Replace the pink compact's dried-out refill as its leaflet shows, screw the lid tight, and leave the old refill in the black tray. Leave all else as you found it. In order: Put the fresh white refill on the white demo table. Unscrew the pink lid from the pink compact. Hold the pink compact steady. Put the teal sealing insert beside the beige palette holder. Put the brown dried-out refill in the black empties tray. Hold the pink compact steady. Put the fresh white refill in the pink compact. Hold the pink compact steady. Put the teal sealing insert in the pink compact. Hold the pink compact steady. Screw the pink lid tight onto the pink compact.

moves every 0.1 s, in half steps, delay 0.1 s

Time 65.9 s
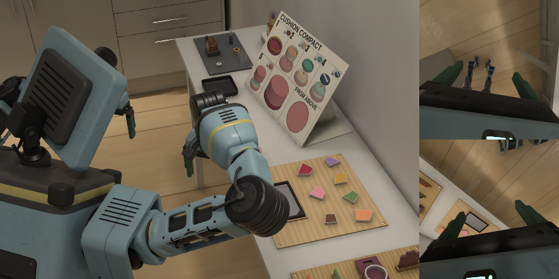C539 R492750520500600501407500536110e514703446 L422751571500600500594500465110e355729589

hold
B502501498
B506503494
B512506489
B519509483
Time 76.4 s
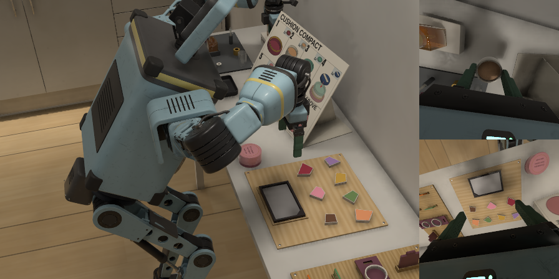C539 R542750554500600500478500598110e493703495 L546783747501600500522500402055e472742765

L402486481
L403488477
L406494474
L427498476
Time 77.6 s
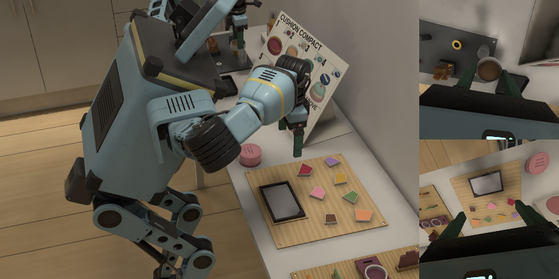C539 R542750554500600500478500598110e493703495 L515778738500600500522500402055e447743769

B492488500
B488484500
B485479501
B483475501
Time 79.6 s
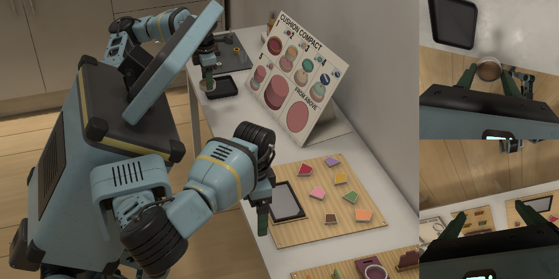C539 R515750486500600500478500597110e466703428 L485778670500600500523500403055e418743702

B494491500
hold
hold
hold
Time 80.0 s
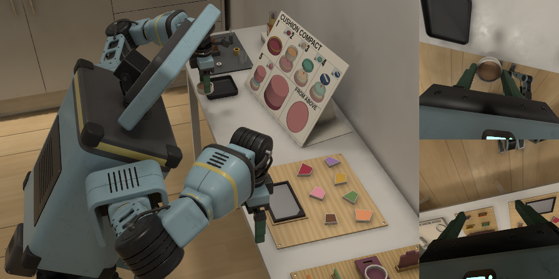C539 R513750482500600501478500597110e465703423 L484778666500600500523500403055e416743697

hold
hold
hold
hold
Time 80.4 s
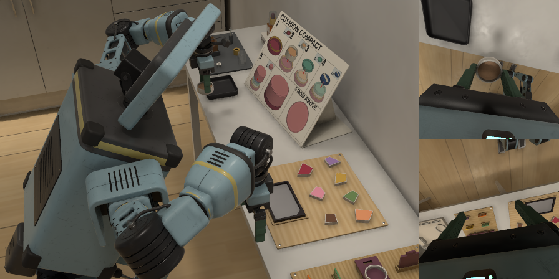C539 R513750483500600500477500597110e465703423 L484778667500600500523500403055e416743698

L515494484500510500500
L533490465500522500500
L553494443500536500500
L567502428500548500500
L572514425500556500500
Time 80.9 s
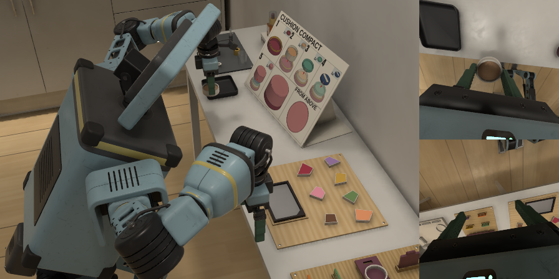C539 R513750483500600500478500597110e465703423 L491777660500600500507500400055e426742697

L571526426501560498500e594496472
L563544433501558498500
L553560443500556500500
L535576462498548499500
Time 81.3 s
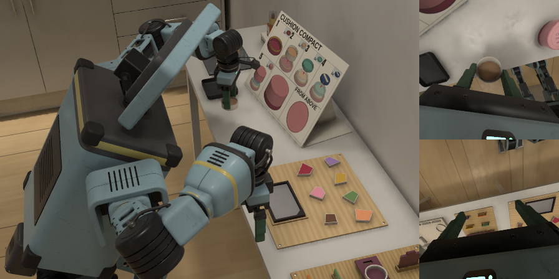C539 R514750483500600500477500597110e465703423 L506783645500600501465500406055e446742691

L522578479498538499500
L508562493498522499500
L501542498
L497528500
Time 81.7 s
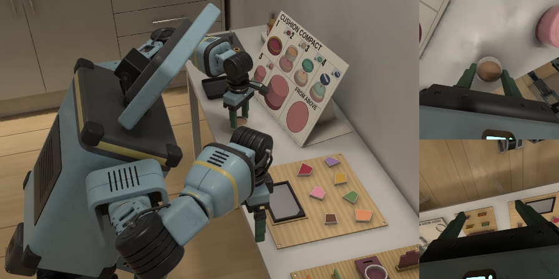C539 R514750483500600500477500597110e465703423 L511798639500600500440499420055e452748689

L500518500501500498500
L500510500
L500504500
hold
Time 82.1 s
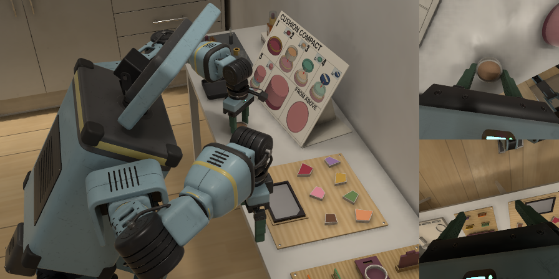C539 R513750483500600500477500597110e465703423 L511802639500600500440500420055e452750689

hold
L500502500500500500523
hold
hold
hold
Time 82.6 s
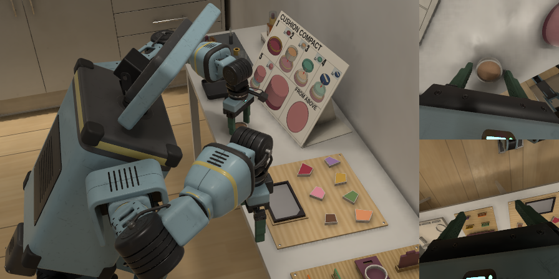C539 R513750483500600500477500597110e465703423 L511803639500600500440500420077e452750689

hold
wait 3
R518516535511510499500 L499486502
R538530568522522495500 L501470496500506500516
R544534583527526495500 L507456472500542500500e521478489
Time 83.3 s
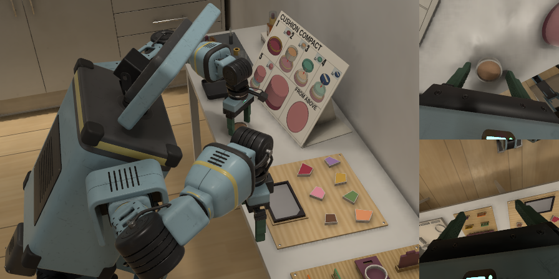C539 R515751485501600503480497598110e466702424 L511802639500600500440500420078e452750689

R538528584530526498500 L509450443502582501500e547474473
R534522580531526499500 L512462427502602501500e554480467
R530518578530526501500 L514478422500606500500
R526514577530526504500 L512488423500604500500
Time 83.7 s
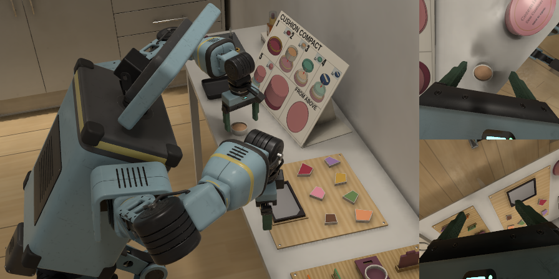C539 R523758503505597523499477597110e473699430 L513792629500600500409500460094e460746684

R522512576532526505500 L512496423500604500500
R517508575532526508500 L513498416500608500500e558500449
R514504572531524509500 L513500416500602500500e554498448
R512502568530524511500 L509504433500580500500e543496452
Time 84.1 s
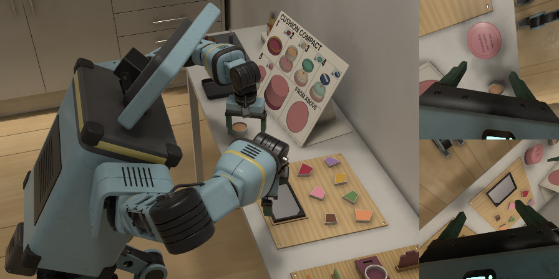C539 R528760520507590542518457589110e480698434 L516791612500600500407500537094e472745675

R509500563528522510500 L507508452500556500500e528502468
R505502539518514506500 L504510475500528500500
hold
hold
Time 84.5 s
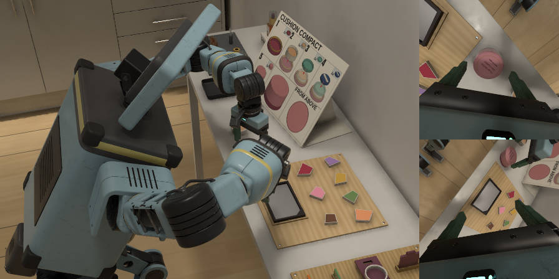C539 R529761532508582556534445576110e484698437 L518792601499600500432499573094e480746667

hold
R501500524513508506500 L500526500
R503502548524518511500 L498552499
R502504558528520517500e529516508 L498548499500500500500
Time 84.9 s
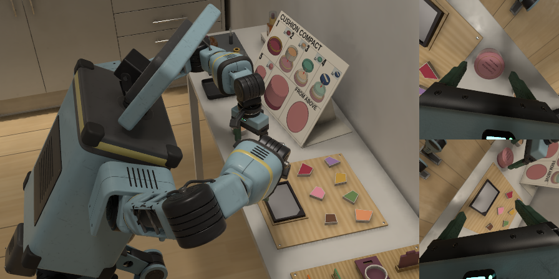C539 R530761534508580560536442573110e485699437 L518794601500600500431500573094e479747667

R501502557528520517500e532522505 L500528500498500499460
R499502550528520517500e529524502 L500512500500500500460
R498502547529520518500e527528501 L498504499500500500460
R498504544528520520500e526526503 L500500500500500500460
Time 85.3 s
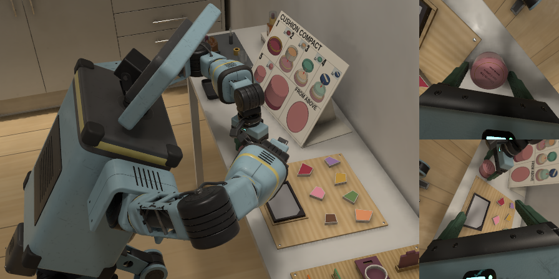C539 R530762546509568573554435554110e491702439 L518801601500600500431500573080e479751667

R496506543528520520500e528526504 L500500500500500500490
R496508540528518520500e528528504 L500500500500500500490
R495508535525516520500e525526504 L500500500500500500490
R497506520516510512500
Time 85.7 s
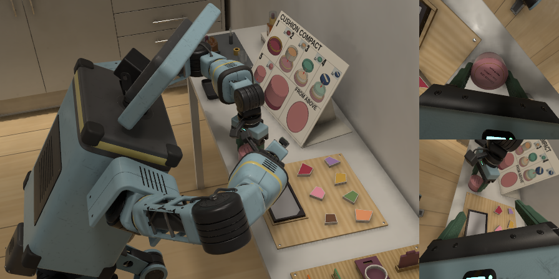C539 R529763554511555583568435534110e497708441 L518801601500600500431500573071e479750667

hold
hold
hold
hold
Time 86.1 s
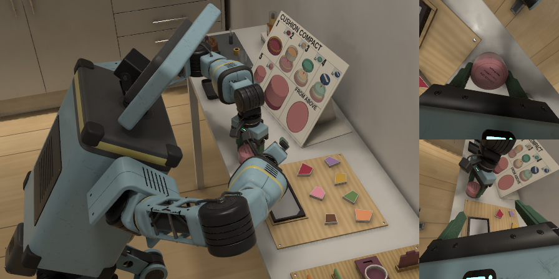C539 R529764558512548587574438524110e499710441 L518801601500600500431500573071e479751667

hold
R497506513510508510500
R496512525521514519500
R495518529525516523500
R497518526527518521500
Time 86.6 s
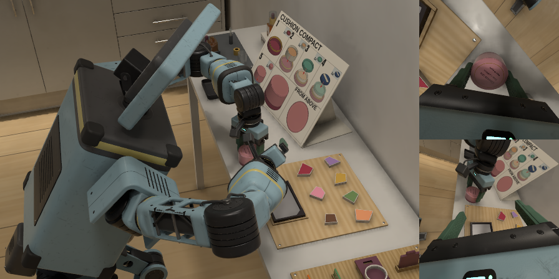C539 R528766561514541590581443513110e502712442 L518801601500600500431500573071e479751667

R497520523527518524500e529544508 L500492500
R495522519527516524500 L500482500500502500500
R496524518525516523500 L500464497500516500500
R497528513525516523500 L501450496500530500500
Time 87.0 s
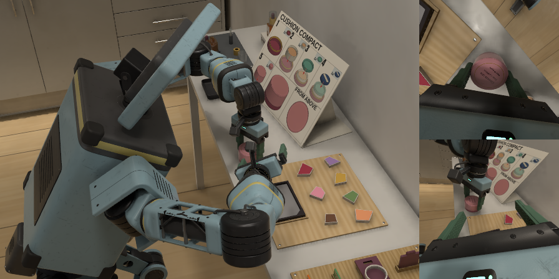C539 R527770566520526595590458492110e508722444 L518799601500600500433500574071e479750667

R496528512525514523500 L502444491500538500500
R498532509527514524500 L503446487500540500500
R499534507527516524500 L505448478500544500500
R499536504527516524500e514564514 L505450474500546500500
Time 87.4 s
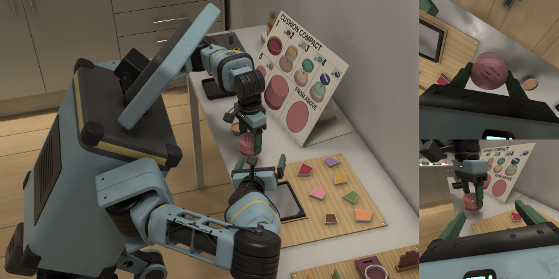C539 R527777568528512595594478475110e513737445 L518787598500600500457500590071e481744665

R498536503526514525500e515548522 L505456465500550500500
R499536502523514523500e517534526 L507460459500550500500
R500522500514508514500e511520519 L509470453500550500500e521470461
R500508500e504508508 L510474452500550500500e518458461
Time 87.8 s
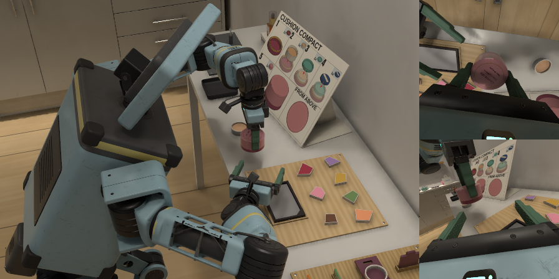C539 R526785569536501593593499464110e516748449 L520778590499600500492500600071e485740659

L510480449501548498500e519466454
L511486445498548499500e520482452
L511492445498548499500
L511494445500546500500
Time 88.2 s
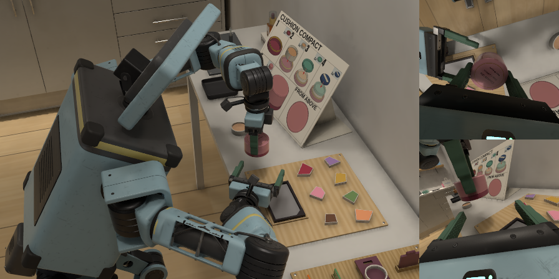C539 R526785569537500593593500463110e516749450 L522774579500600500529500596071e489733649

L511498445500544500500
L509502446500538500500
L507506459500528500500
L505508474498518499500
